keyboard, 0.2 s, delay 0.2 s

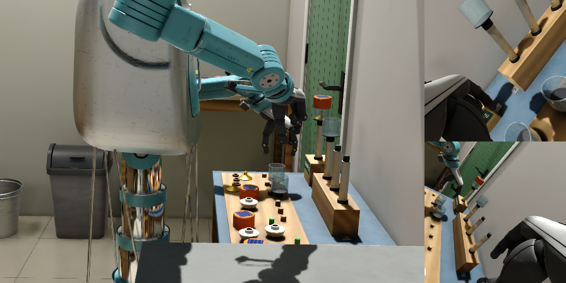R 182 341 1368, 15 97 21, 57 -26 78, 21, tips 15 22 124, 15 72 126, 6 43 74. L 220 525 1886, 0 100 0, -98 0 20, 44, tips 15 -7 124, 15 -87 125, 6 -43 74. Base. Camera 1404, 1 26 97, 100 -3 0

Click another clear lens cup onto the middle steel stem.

R> x1 L> f3 w1
